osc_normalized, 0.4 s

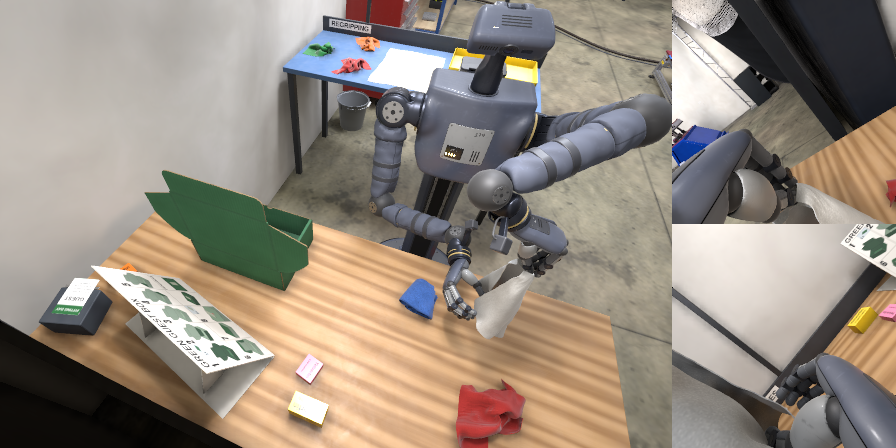R 542 104 218, 71 70 -4, 70 -71 0, 32, tips 15 23 125, 21 70 126, 4 70 126, -12 72 122, -27 74 109. L 531 154 398, 0 24 -97, 2 -97 -24, 0, tips 14 -37 125, 21 -51 126, 2 -50 127, -13 -47 122, -28 -49 109. Base. Camera 1003 -134 962, -62 -18 -76, -30 95 2

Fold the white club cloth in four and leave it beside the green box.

[0.000, 0.000, 0.000, 0.000, 0.000, 0.000, 0.67, 0.001, 0.035, 0.000, 0.004, -0.046, 0.000, 0.000, -0.044, 0.000, 0.000, -0.038, 0.000, -0.001, -0.037, 0.000, 0.000, 0.000, 0.000, 0.000, 0.000, 0.000, 1.00, 0.000, 0.000, 0.000, 0.000, 0.000, 0.000, 0.000, 0.000, 0.000, 0.000, 0.000, 0.000, 0.000, 0.000, 0.000, 0.000, 0.000, 0.000]
